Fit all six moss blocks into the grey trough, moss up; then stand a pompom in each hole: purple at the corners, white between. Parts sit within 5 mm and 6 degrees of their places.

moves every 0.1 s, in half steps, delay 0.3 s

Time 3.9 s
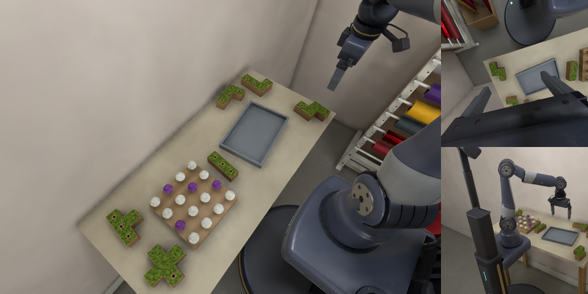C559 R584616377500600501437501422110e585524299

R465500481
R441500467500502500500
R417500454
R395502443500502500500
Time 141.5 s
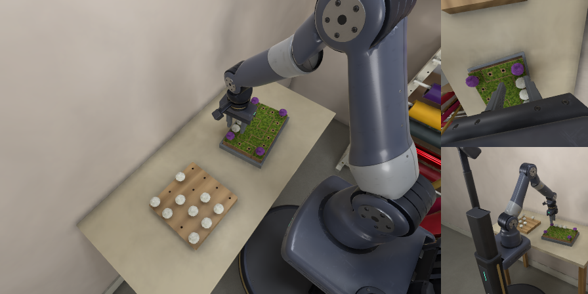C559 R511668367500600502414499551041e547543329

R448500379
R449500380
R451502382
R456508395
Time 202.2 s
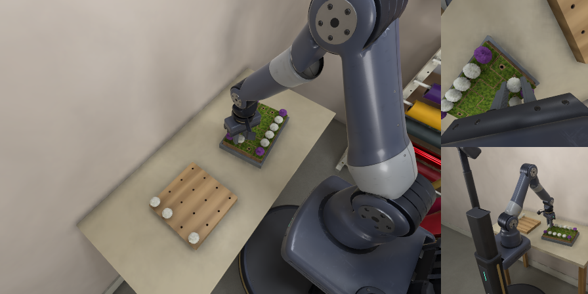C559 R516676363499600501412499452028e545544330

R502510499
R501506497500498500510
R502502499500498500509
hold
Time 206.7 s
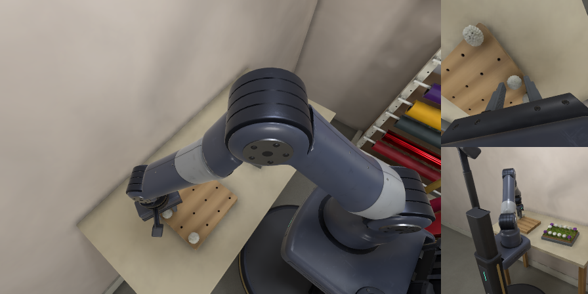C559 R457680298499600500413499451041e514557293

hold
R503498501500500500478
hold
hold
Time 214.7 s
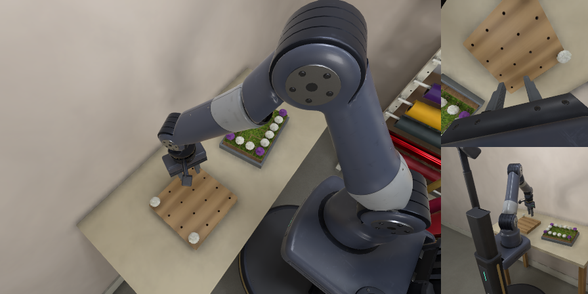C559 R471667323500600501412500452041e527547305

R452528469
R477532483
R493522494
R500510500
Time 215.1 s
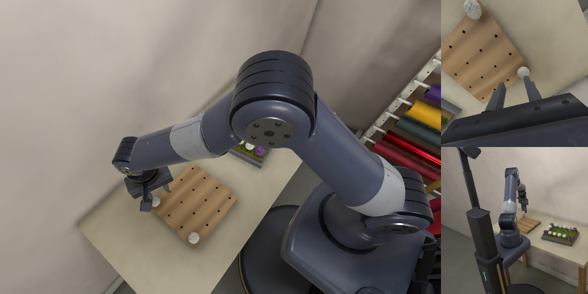C559 R450670309500600501412500452041e515557298

R501504502
hold
hold
hold
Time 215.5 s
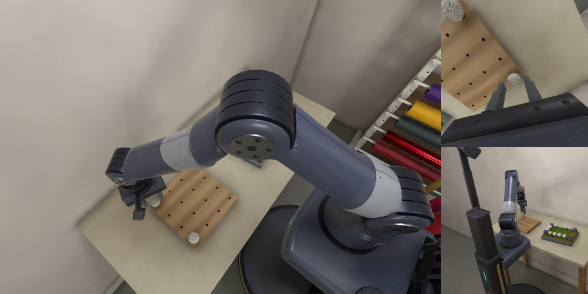C559 R447675307499600500412500452041e511562297

hold
hold
R504496500
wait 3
R503510501
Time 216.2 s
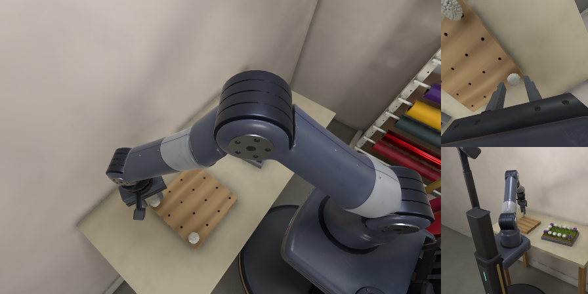C559 R447675307499600500412499452041e511562297

R503520501
R503526501
R503526501
R503518501
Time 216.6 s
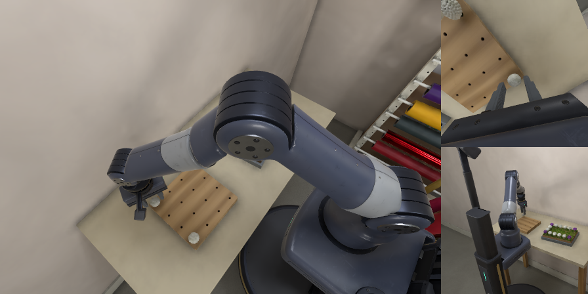C559 R447677307499600500412499452041e511562297

R503506501
hold
R502500499500500500478
hold
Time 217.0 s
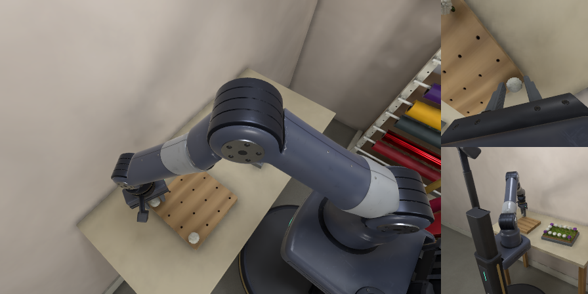C559 R447682307499600500412499452041e509565298

hold
R504498500
hold
hold
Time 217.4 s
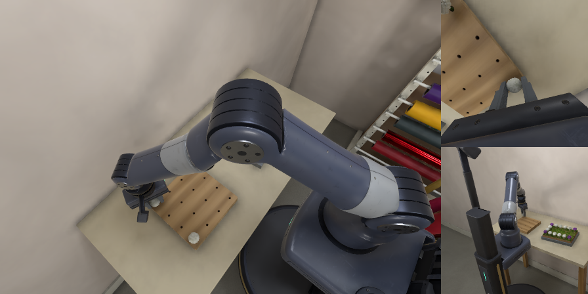C559 R447682307499600500412500452030e509566298

R503482501
R503462501
R505436502
R510420509
R532424533
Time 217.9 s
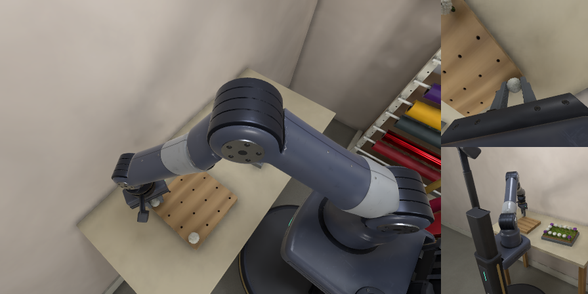C559 R447681307499600500412499452028e509565298

R557442555
R576466578
R587486589
R593496595500500500500
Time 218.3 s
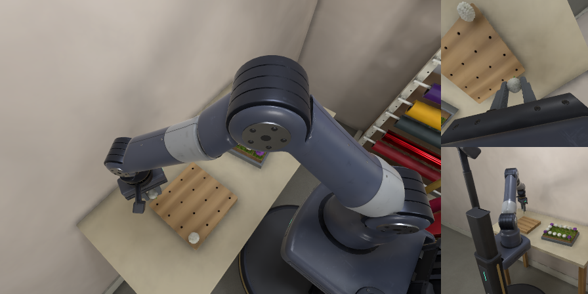C559 R450666310499600501412499452028e516555298

R594498597
R592498596
R593498595
R593498595
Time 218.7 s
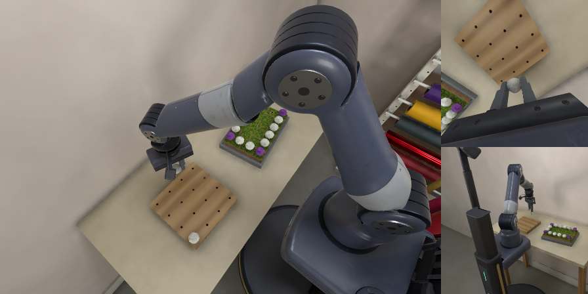C559 R468662329499600500412499452028e528546307

R592498596
R591500594
R591500594
R592498596
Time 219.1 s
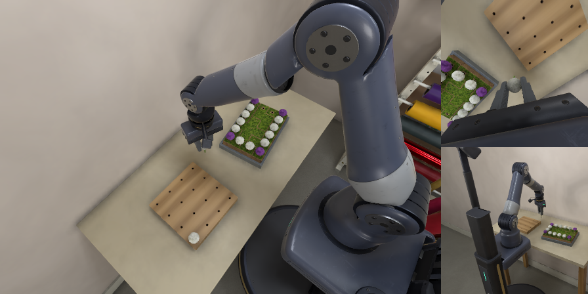C559 R488661350498600500412499452028e538542317

R594498597
R591500594
R592500596
R592502596
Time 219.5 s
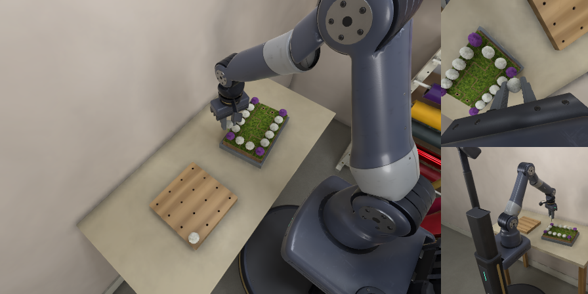C559 R508661371499600500412499452028e548541327

R585504590
R574516577
R557528560
R535536536
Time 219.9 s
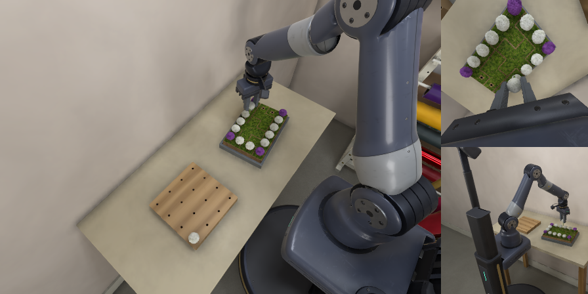C559 R528662391499600500412499452028e557544338

R517536517
R507524506
R500512500
R499504498
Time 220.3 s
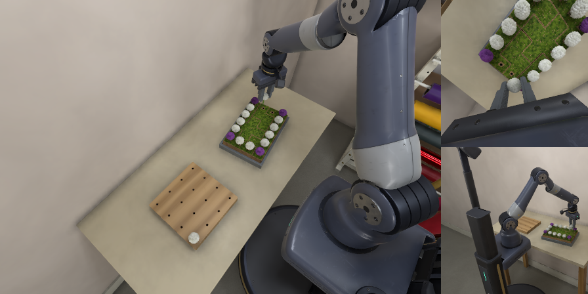C559 R541667405499600500412499452028e562550347

hold
hold
hold
hold
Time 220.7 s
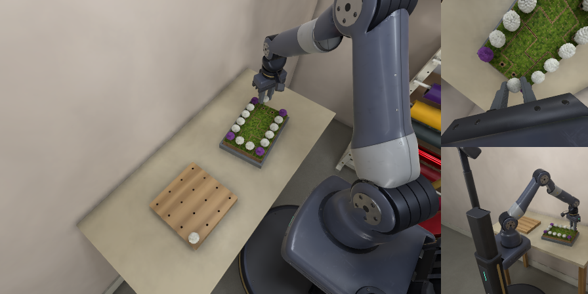C559 R542671406499600501412500452028e562552349

hold
hold
R499500496
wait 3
R502502499
R504504500
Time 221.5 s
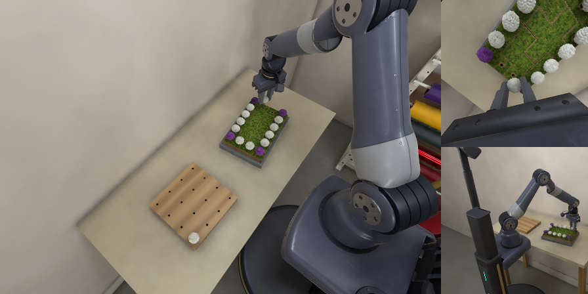C559 R541671405499600501412500452028e562552349

R506508500502500499500
R504508499
R501508497
R500508500
R500510500
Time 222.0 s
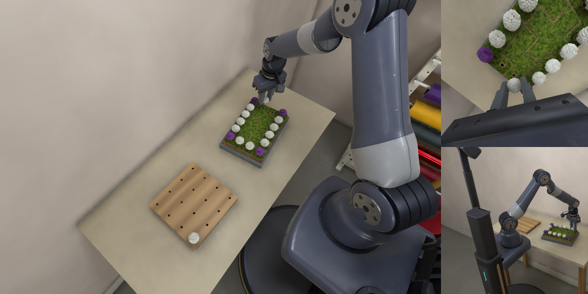C559 R542672405500600501412500452028e562552350

R500510500
R501508497
R501508497
R501510497
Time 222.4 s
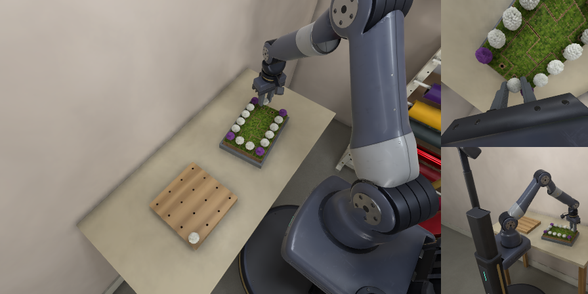C559 R542675405500600501412500452028e561554351

R500510500
R500508500
R502508499
R501506497500500500510
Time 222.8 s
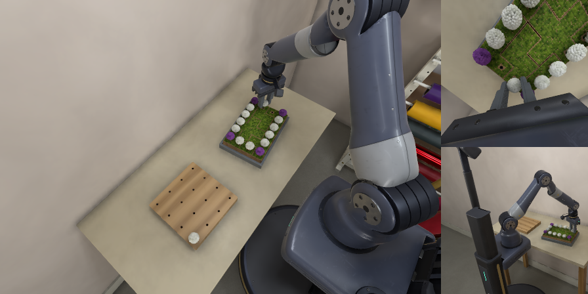C559 R542677405500600501412500452028e561555352

R501502497500500500509
hold
hold
hold
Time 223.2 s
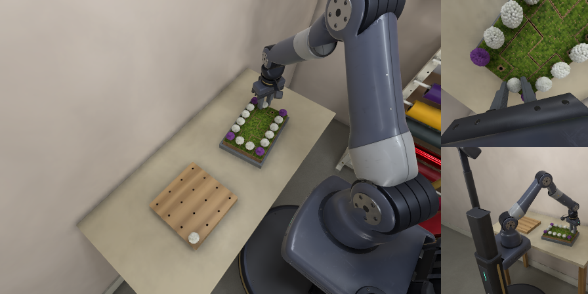C559 R542679405500600501412500452033e561556353

hold
R500482500
R500464500
R499456496
R498458488500500500504
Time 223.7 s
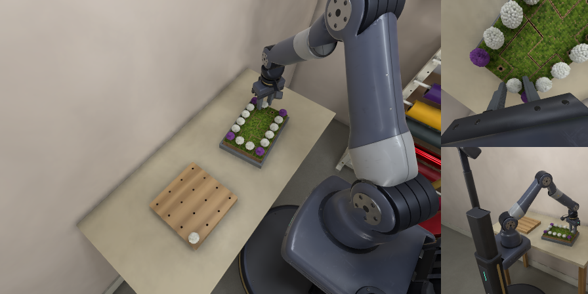C559 R542679405500600501412500452037e561556353

R486468469
R474482443
R459492413
R447494394
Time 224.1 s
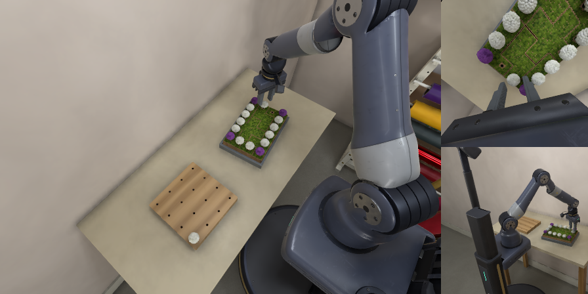C559 R542671404500600501412500452040e562551348

R443496383
R444498378
R444500378
R441500377
